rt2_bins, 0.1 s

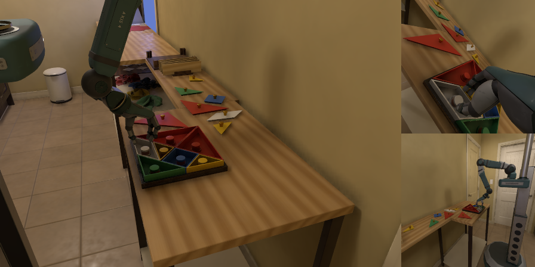R 368 96 70, 0 0 -100, 97 25 0, 32, tips 15 21 124, 22 68 126, 4 68 126. Base. Camera 266 -731 532, 29 83 -48, 94 -34 -1

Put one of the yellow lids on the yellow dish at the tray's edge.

0 133 130 139 128 128 128 171 128 128 128 128 128 128 128 128 129 128 128 128
